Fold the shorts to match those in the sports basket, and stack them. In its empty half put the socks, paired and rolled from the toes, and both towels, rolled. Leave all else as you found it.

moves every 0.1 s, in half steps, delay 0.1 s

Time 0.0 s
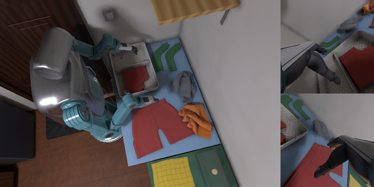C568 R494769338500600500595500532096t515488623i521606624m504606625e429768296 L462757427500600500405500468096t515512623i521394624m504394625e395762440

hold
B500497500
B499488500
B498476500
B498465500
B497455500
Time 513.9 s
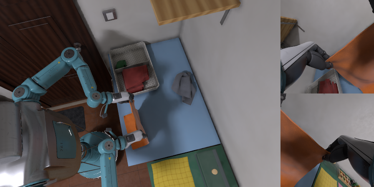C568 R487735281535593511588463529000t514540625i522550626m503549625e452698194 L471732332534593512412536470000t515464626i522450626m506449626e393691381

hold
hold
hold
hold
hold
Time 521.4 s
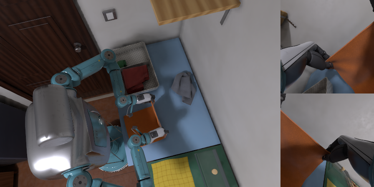C568 R519766291545588515584453528000t514540625i522550626m503549625e490721205 L502763341545588515416547472000t515464626i522450626m506449626e435716395

hold
hold
hold
hold
hold
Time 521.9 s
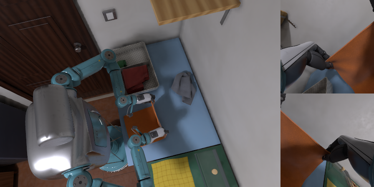C568 R519766291544588515584453528000t514540625i522550626m503549625e490721205 L502764341545588515416547472000t515464626i522450626m506449626e435716395

hold
R506506502 L506506502501500498500
R513514504501500498500 L513514504
R522522505501500496500 L521524507501500496500
R527528507502500494500 L527528509502500494500
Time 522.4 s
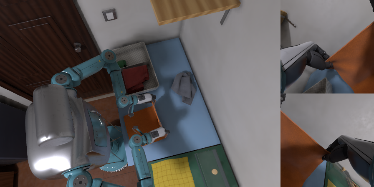C568 R521768292546588515583452528000t514540625i522550626m503549625e490722206 L504766342546587515417549472000t515464626i522450626m506449626e435717394

R529530507502500494500 L530530510502500494500
R530530510502500492500 L530530510502500494500
R530530510 L530532510502500494500
R529530507502500494500 L530532510502500494500e507510485
R529530507502500494500 L529532509502500494500e509510486
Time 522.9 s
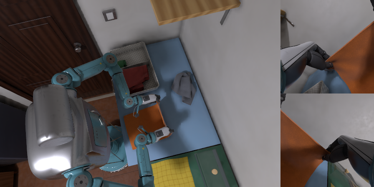C568 R528775294550585516581448527000t514540625i522550626m503549625e489725209 L512774345550585517419553473000t515464626i522450626m506449626e435721391

R529532509502498494500e501510517 L529532507502500494500e507514485
R529532509502500494500e500510519 L529532509502500494500e505516485
R529528509502500492500 L530530510502500494500
R529530509502500492500 L532532510502500492500
R532530510502500492500 L532532510502500492500
